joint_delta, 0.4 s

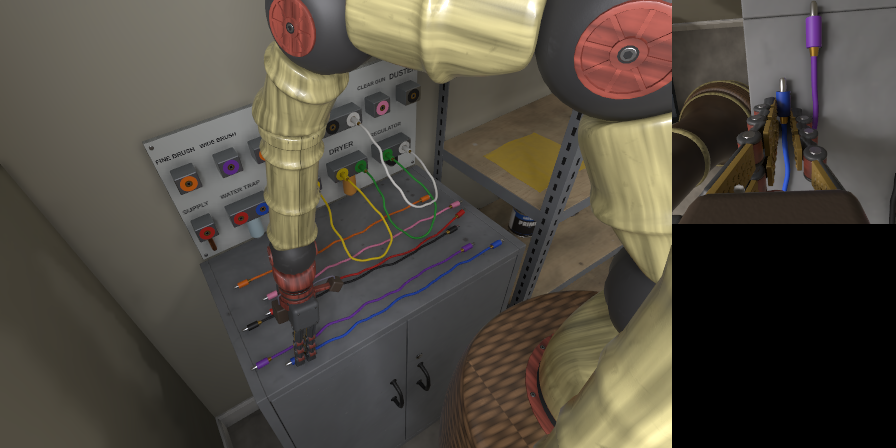R joints -33 29 52 85 35 17 -99, 406 305 21, -9 14 -99, 99 14 -7, 12. Torso joints 466. Base. Camera -45 309 781, 71 -19 -68, -36 -93 -11

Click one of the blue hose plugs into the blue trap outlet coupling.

R503486483516488502528488 B500500500
